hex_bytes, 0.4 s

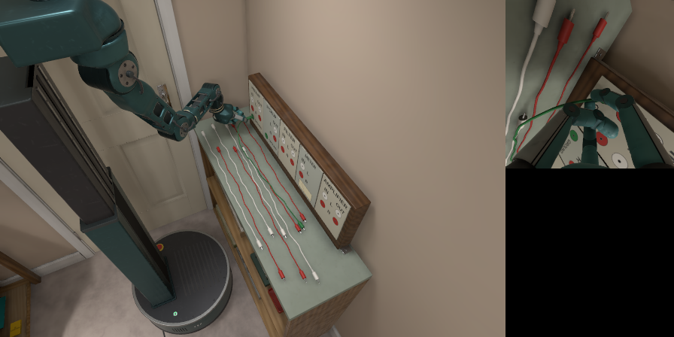R -64 937 1072, 70 64 32, 58 -77 27, 17, tips 0 30 107, 9 5 152, -9 5 153. Base. Camera 1864, -2 77 64, 100 2 0

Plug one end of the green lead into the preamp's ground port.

7FD824817800800800DC48008008007767AD7878697C479E800800800
